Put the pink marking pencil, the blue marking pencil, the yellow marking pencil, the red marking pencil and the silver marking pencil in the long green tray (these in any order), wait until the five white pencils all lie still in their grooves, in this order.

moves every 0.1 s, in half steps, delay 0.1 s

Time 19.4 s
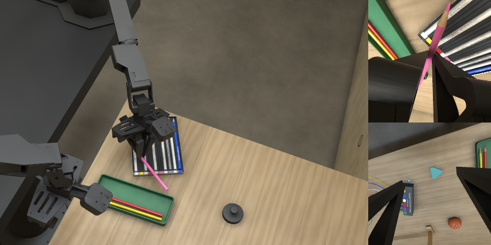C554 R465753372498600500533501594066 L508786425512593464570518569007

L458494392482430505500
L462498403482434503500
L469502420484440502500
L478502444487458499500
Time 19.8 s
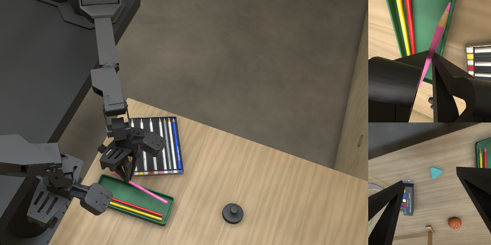C554 R465753372498600500533501594066 L501789410523590464535527590007

L488498464490474497500
L498488477
hold
L505478490
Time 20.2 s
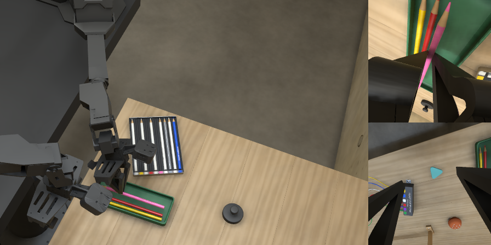C554 R465753372498600500533501594066 L499792405528589465522529593007

hold
L503480492
L503490490
L505502490
L505508490
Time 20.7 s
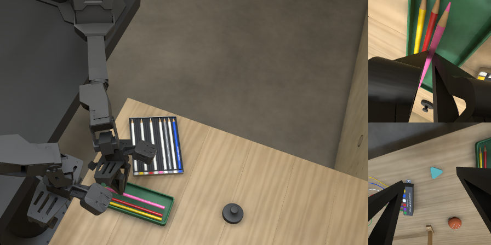C554 R465753372498600500533501594066 L499793405529589465521529593007

L505504490
L505496490
L503494492496500500503
L504490494496500500500
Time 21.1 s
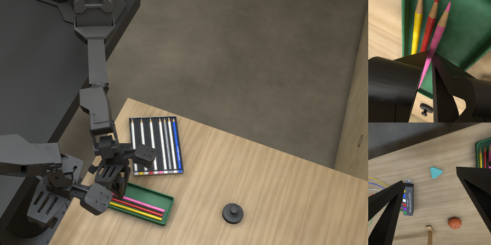C554 R465753372498600500533501594066 L499796404529589465521530593007

hold
hold
hold
hold
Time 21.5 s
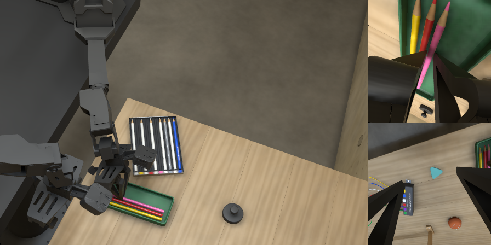C554 R465753372498600500533501594066 L499797404529589465522530593010

L504450488488498496500
L505420490483502494500
L512404521488516492500
L525392559499536492500
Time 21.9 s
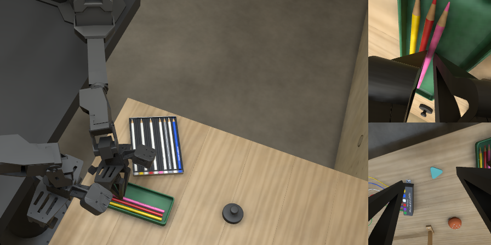C554 R465753372498600500533501594066 L499796405529588464522531593010

L544392592505554490500
L564402610507562491500
L577418620507564491500
L577430622506564489500
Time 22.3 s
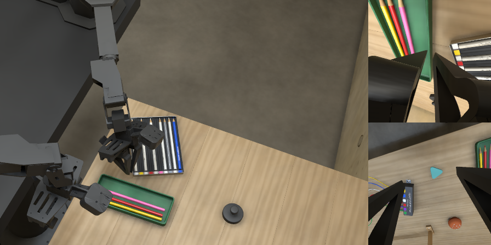C554 R465753372498600500533501594066 L504787419522590462552522582010

L574444619506564487500
L569456613506564487500
L567470605505566485500
L560484595505564485500
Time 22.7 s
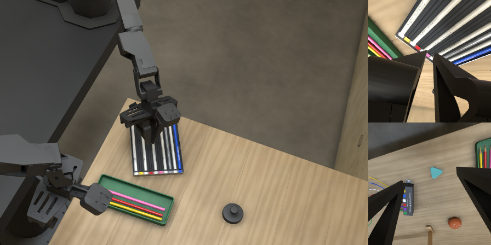C554 R465753372498600500533501594066 L516785440513592464581511557010

L550510579503560486500
L537532561505554490500
L523532538502538493500
L514522518500522496500
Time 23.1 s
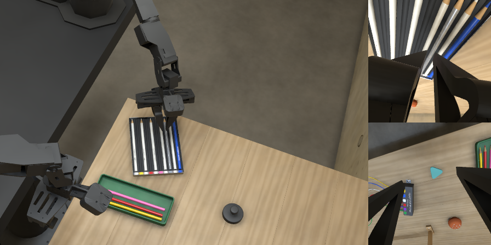C554 R465753372498600500533501594066 L524790453506594466597503525010

L507514506
L504502499497504499500
L503496497
hold
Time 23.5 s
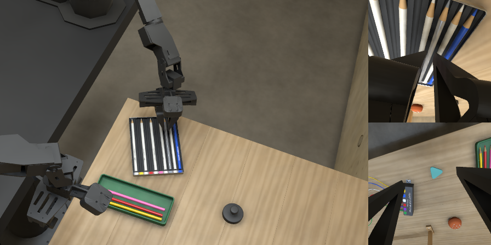C554 R465753372498600500533501594066 L524793455505594466598502518010

hold
L507500495497498497500
L510506492
L510514492
L506516493499500498500
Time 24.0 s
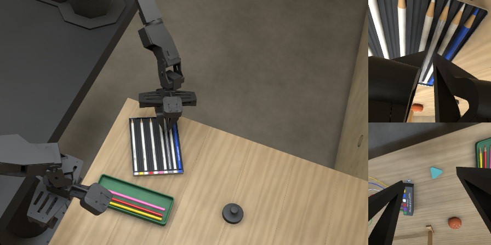C554 R465753372498600500533501594066 L525794454505594465598501518010

L505512496
L505506496499500498500
hold
hold
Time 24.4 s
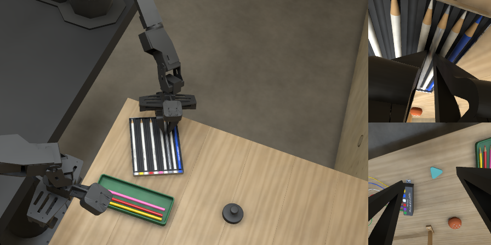C554 R465753372498600500533501594066 L525797454505594466598501518010

L504500494500500500497
hold
L503500497
hold
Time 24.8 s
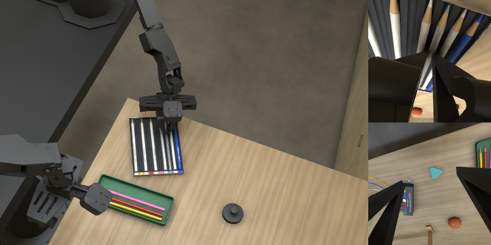C554 R465753372498600500533501594066 L525797454505594466598501518007

hold
hold
L512456480493502498497
L515420462487502499500
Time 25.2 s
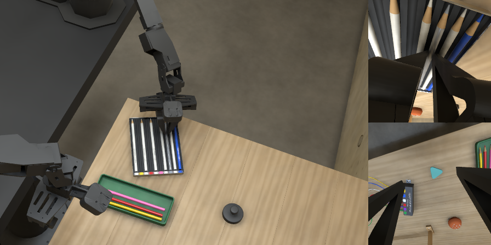C554 R465753372498600500533501594066 L525797454505594466598501518007

L503412441490492502500
L482420426493474505500
L458432409495454508500
L437448394493444509500
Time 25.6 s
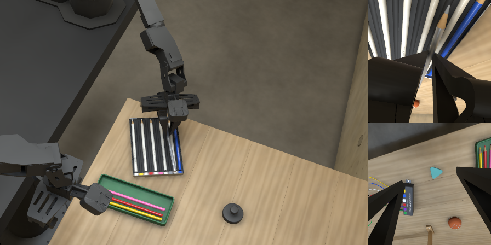C554 R465753372498600500533501594066 L525789448505593465596505527007

L432466387493436509500
L437474383490432506500
L442480385490430506500
L444484389487430505500
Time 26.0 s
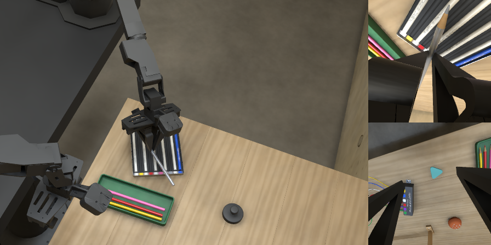C554 R465753372498600500533501594066 L514786431512593466578513562007

L444488395486428503500
L449492402486428501500
L454498415486432501500
L460500430485440499500
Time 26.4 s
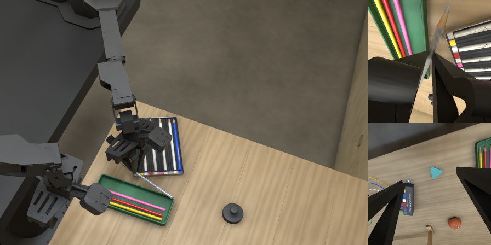C554 R465753372498600500533501594066 L505787415522592468544520587007

L474500450489458498500
L486496469492476497500
L497490482495490498500
hold
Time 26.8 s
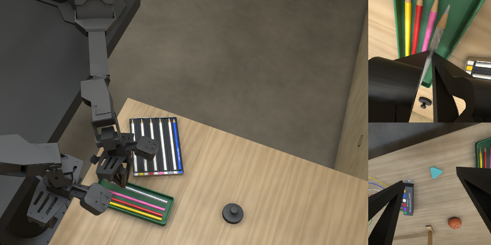C554 R465753372498600500533501594066 L500791409529591471523523595007

hold
L503478492
L503480492
L505492492
L506504489
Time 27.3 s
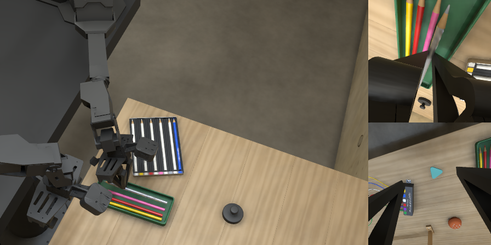C554 R465753372498600500533501594066 L500791408530591471522523595007

L506510489
L508508488
L508498488
L507492491495500498503
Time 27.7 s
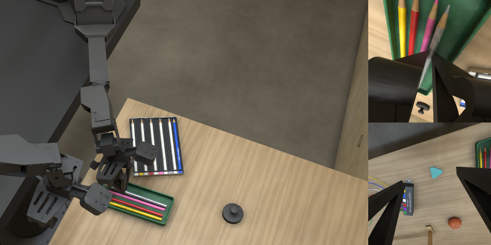C554 R465753372498600500533501594066 L500796408530591471522523595007

hold
hold
hold
hold
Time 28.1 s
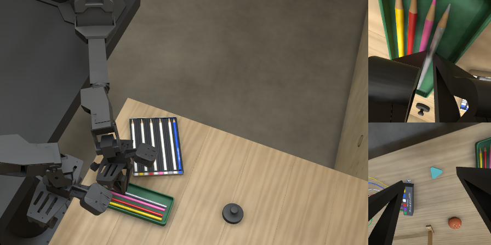C554 R465753372498600500533501594066 L500797408530591471522523595009

hold
L507448484487498494500
L511420483482502492500
L521404515488518492500
L532392554497538493500
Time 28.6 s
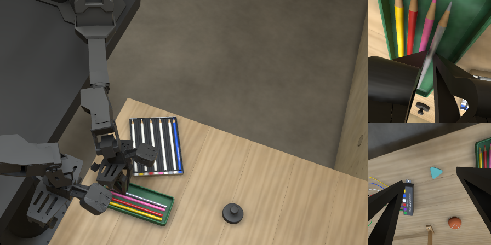C554 R465753372498600500533501594066 L501797408531590470522524595009

L553392587505554492500
L573406605507560491500
L585424615508562488500
L589436618506564489500
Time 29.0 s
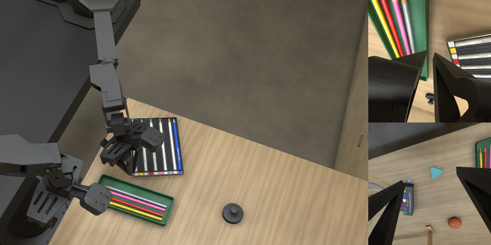C554 R465753372498600500533501594066 L506788419526591468549516586009

L588448616506566487500
L588460612505566485500
L585470602504566483500
L574482591502564484500
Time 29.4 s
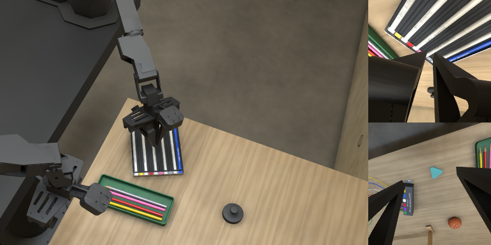C554 R465753372498600500533501594066 L520785439518593467579506561009

L558506576503560486500
L541528561505554490500
L525526537502538493500
L513518516498522494500
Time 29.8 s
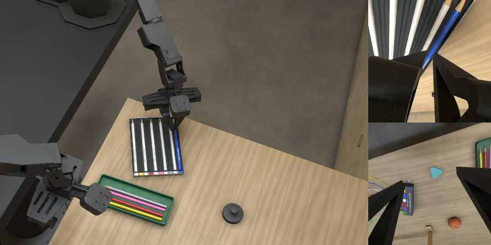C554 R465753372498600500533501594066 L530790454513594467596497528009

hold
hold
L503496497
hold
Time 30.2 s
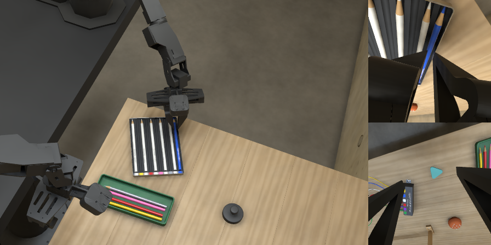C554 R465753372498600500533501594066 L531793456511594466598495518009

L502494495
L505500490495502498500
L504506483492502497500
L504510483
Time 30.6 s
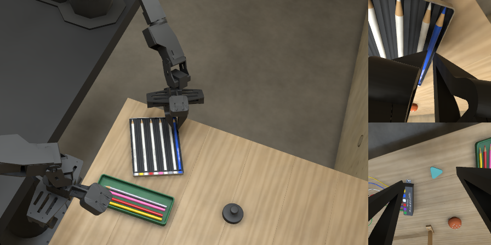C554 R465753372498600500533501594066 L531794456511593466598495518009

L503512486494500500500
L501512491
L502508495498500501500
L500508496500500500497
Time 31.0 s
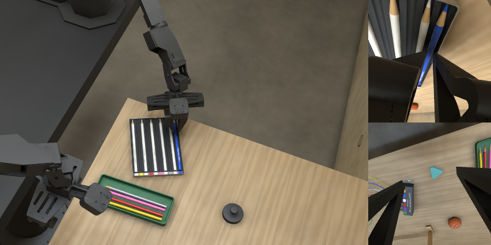C554 R465753372498600500533501594066 L532796454511592463598495517009

L501508497
L499508498500500500497
hold
hold
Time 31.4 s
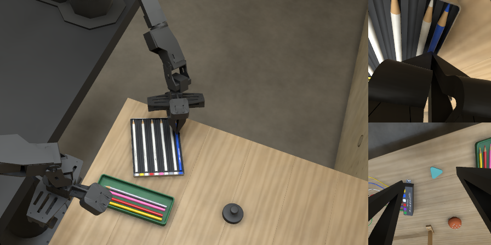C554 R465753372498600500533501594066 L532796454512592463598495517000

hold
L503474492495500498500
L509448484492502495500
L507454484497502497500
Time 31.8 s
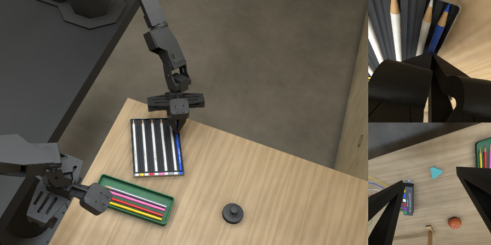C554 R465753372498600500533501594066 L532796454512592463598495517000

L507466484504502499510
L507472484504500499500
hold
hold
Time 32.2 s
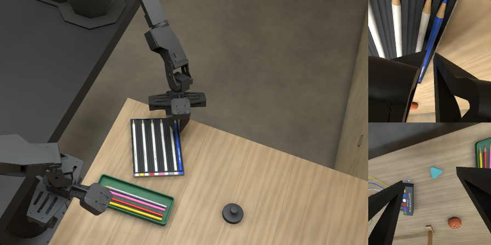C554 R465753372498600500533501594066 L533793453511593465598495517010

hold
hold
L502494489497502499500
L500502489498502501500
L500508489
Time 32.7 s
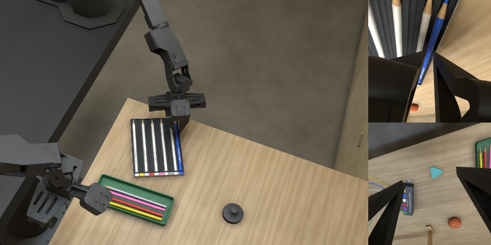C554 R465753372498600500533501594066 L532794453511594466598495516010

L501508491498500501500
L501504491
L503498490
hold
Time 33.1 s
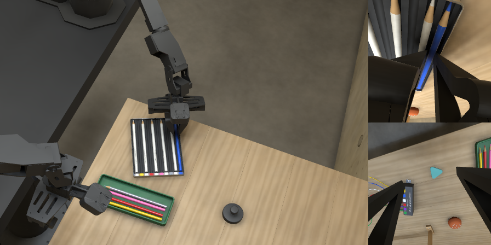C554 R465753372498600500533501594066 L532797453509594467599496516010

L502498493
hold
L500498494497500499497
hold
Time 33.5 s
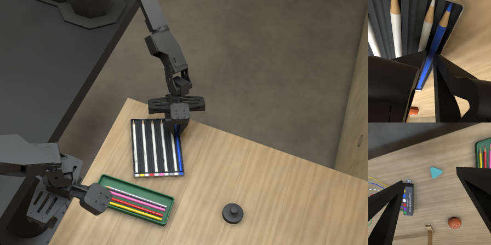C554 R465753372498600500533501594066 L532797453510594467599496516010

L500498496500500500500
hold
hold
hold
L511456483493502498497
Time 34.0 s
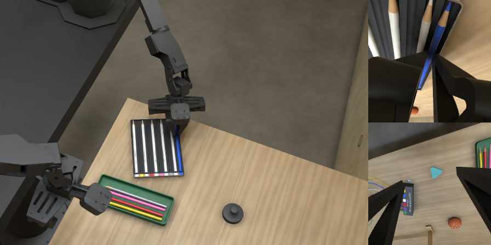C554 R465753372498600500533501594066 L532797453510594467599496517007

L515422466489502498500
L499414442489490500500
L473418420493474505500
L446430405494454507500
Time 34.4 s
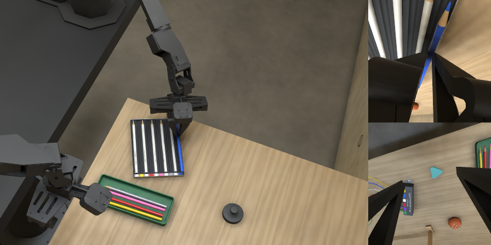C554 R465753372498600500533501594066 L533792450509593466598498520007

L425448394493444509500
L416466395493436509500
L422474397490432508500
L429482399490428506500
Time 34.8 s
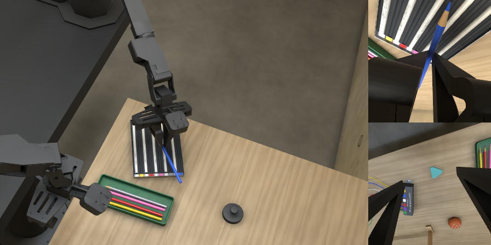C554 R465753372498600500533501594066 L521786435514594468585505552007

L433488399487428505500
L433492399486428503500
L435494403484430504500
L441498415486432501500
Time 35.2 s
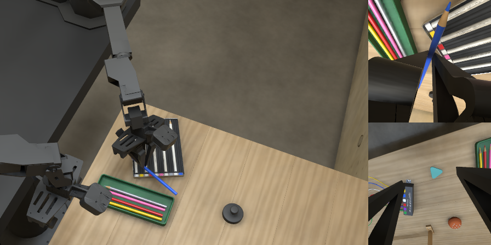C554 R465753372498600500533501594066 L510787420523593471555512583007

L450500432486440501500
L467500455489456498500
L482496470490474497500
hold
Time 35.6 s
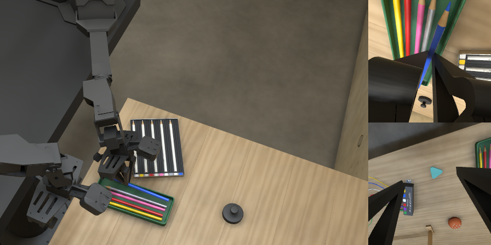C554 R465753372498600500533501594066 L501791410530592475525518595007

L502482489
hold
hold
L504490494497498499500
L506502493499498498500
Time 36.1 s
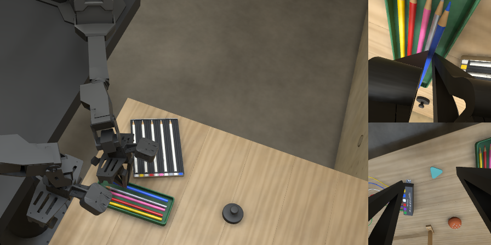C554 R465753372498600500533501594066 L501791410531592475523519596007

L507508495
L505506496
L504496494
L503492497497500497503
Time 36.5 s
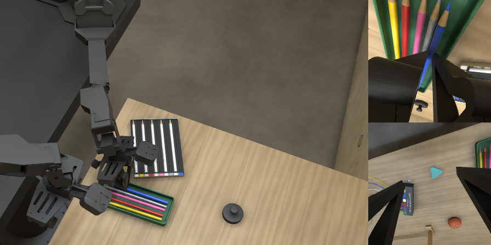C554 R465753372498600500533501594066 L501795410532592477522517596007

L503490497
hold
hold
hold
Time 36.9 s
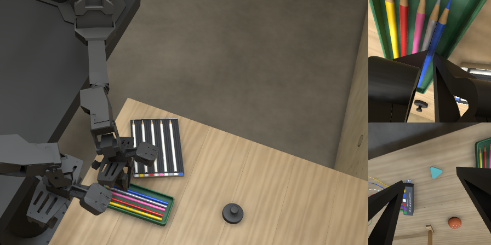C554 R465753372498600500533501594066 L502796410533592476522517596009

hold
L504450488489500500500
L503414486487500499500
L497386508492502501500
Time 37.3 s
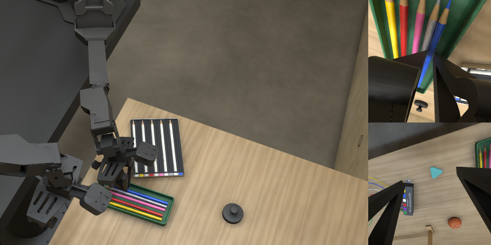C554 R465753372498600500533501594066 L502796410533592476522517596009

L488360537501506502540
L486348563506510504540
L488354580509512507540
L494364590509512507519
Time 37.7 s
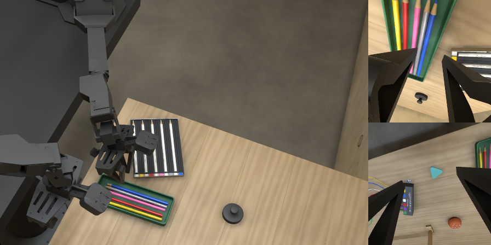C554 R465753372498600500533501594066 L500785415530593479525514596047

L502374598511510506500
L505388597511510506500
L504406588508508505500
L504422571503506503500
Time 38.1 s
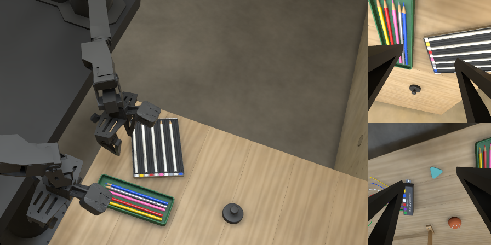C554 R465753372498600500533501594066 L499771430525596487531505595066

L506436554
L504448533494502500500
hold
L503460503
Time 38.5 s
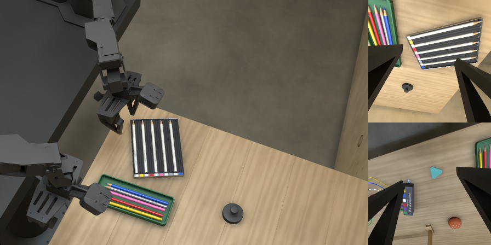C554 R465753372498600500533501594066 L499766440523597491534501594066

hold
hold
hold
hold
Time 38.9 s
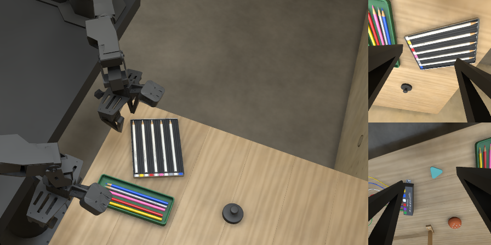C554 R465753372498600500533501594066 L499766441522597491534501594066

hold
hold
hold
hold
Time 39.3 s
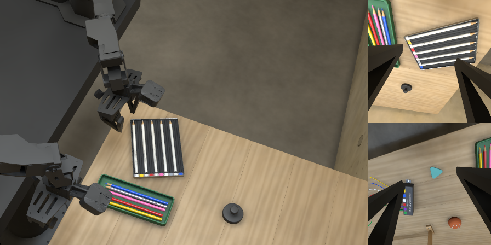C554 R465753372498600500533501594066 L499766441522597491534501594066

hold
hold
hold
hold
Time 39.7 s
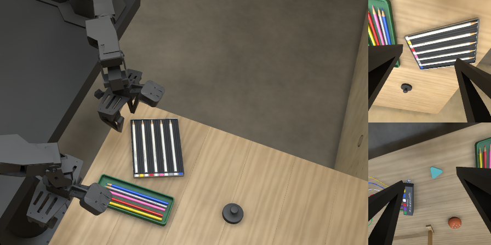C554 R465753372498600500533501594066 L499766441522597491534501594066

hold
hold
hold
hold
